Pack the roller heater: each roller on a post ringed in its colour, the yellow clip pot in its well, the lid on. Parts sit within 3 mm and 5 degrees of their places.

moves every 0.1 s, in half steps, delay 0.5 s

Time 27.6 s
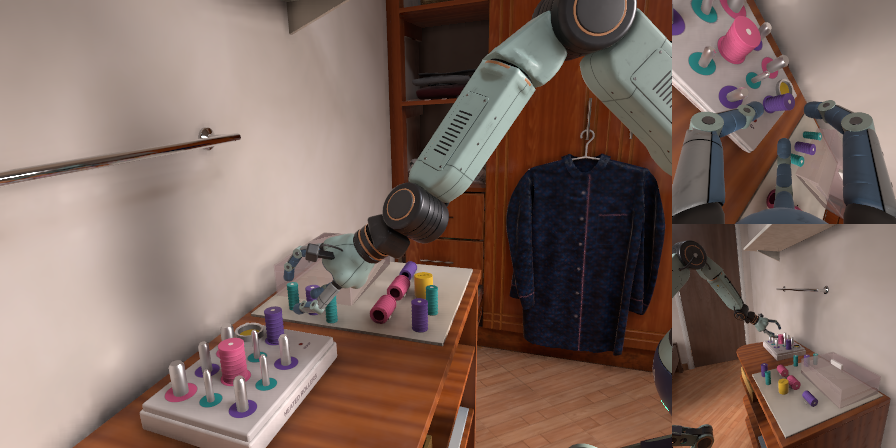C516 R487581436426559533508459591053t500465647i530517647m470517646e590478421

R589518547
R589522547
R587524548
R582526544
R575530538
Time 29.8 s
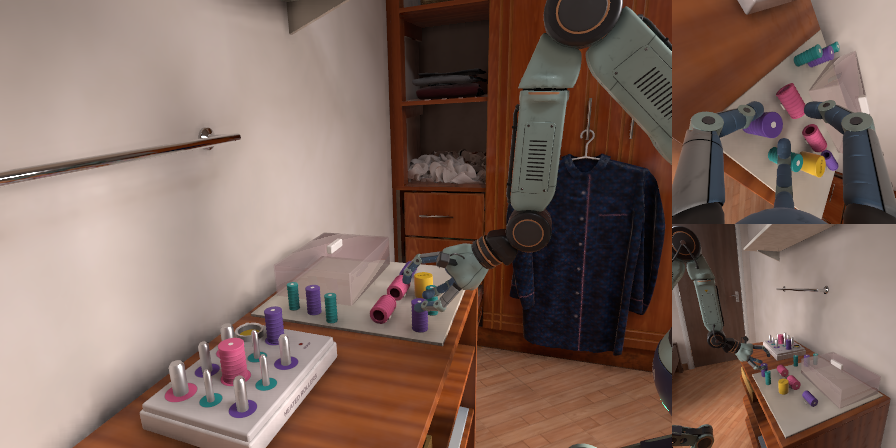C516 R538600466427560533509460591053t500465647i530517647m470517646e597476439

Ri496497499m505495498
Ri498499499
Rm504494498
R500498500
R500486500
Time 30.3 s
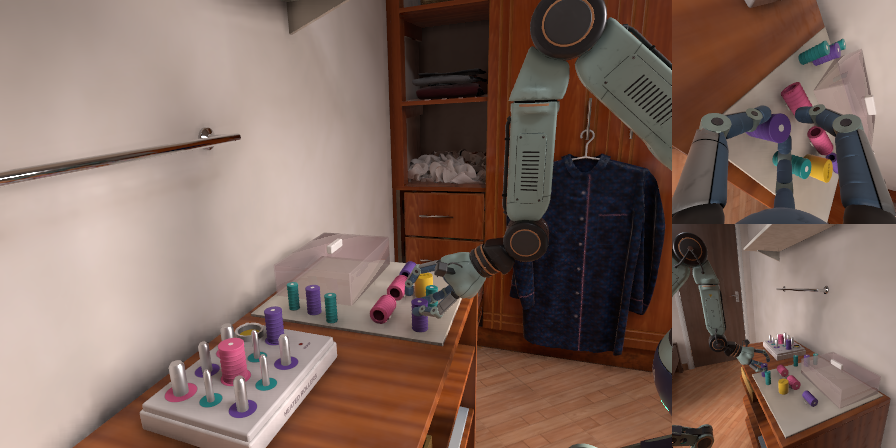C516 R537604466427560534509460591032t500475646i518511645m479514646e593480441

R500472500
R500452500
R500434500
R500428500t500505498m503493498
R500434500
R500462500
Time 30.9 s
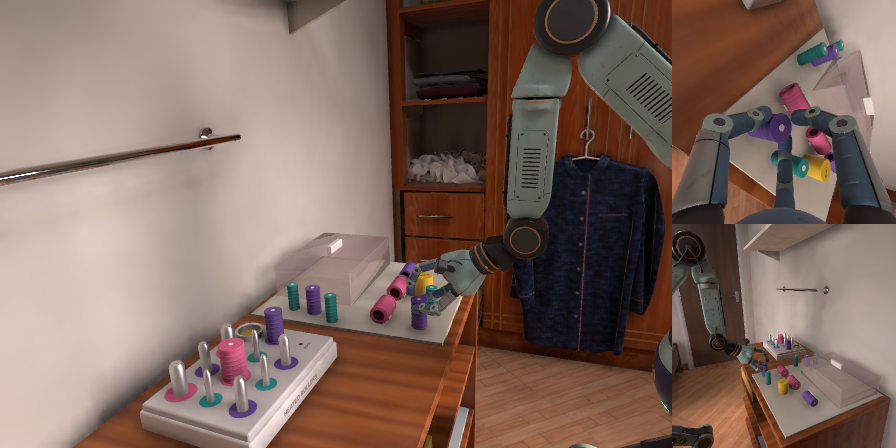C516 R537601466427560534509460591029t500476646i515509644m479514646e596478439

R498488501
hold
R500500500
R496498497
R479496486
